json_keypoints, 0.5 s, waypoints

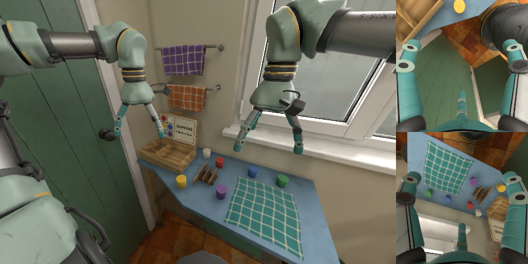R 446 82 367, 0 0 -100, 0 100 0, 142, tips 0 -82 147, 71 41 147, -71 41 147. L 332 429 353, 0 0 -100, 0 -100 0, 142, tips 0 82 147, 71 -41 147, -71 -41 147. Base. Head 34 28. Camera 98 54 551, 73 49 -47, 56 -83 0
{"right": {"points": [446.7, 82.2, 487.4, 446.2, 1.0, 367.5, 446.5, 163.1, 367.3], "thumb": [0.0, -81.8, 146.7], "index": [70.7, 40.8, 146.7], "middle": [-70.7, 40.8, 146.7]}, "left": {"points": [332.1, 429.1, 472.8, 332.0, 347.8, 353.0, 331.8, 509.9, 352.6], "thumb": [0.0, 82.0, 146.6], "index": [71.1, -41.0, 146.5], "middle": [-71.1, -41.0, 146.5]}, "base": [0.0, 0.0, 0.000], "head": [0.593, 0.486]}

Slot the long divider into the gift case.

{"right": {"points": [447.1, 82.0, 487.9, 446.4, 0.6, 368.2, 446.7, 162.7, 367.7]}, "left": {"points": [332.3, 428.8, 473.1, 332.0, 347.2, 353.4, 331.7, 509.3, 352.7]}, "base": [66.8, 82.1, -0.136]}
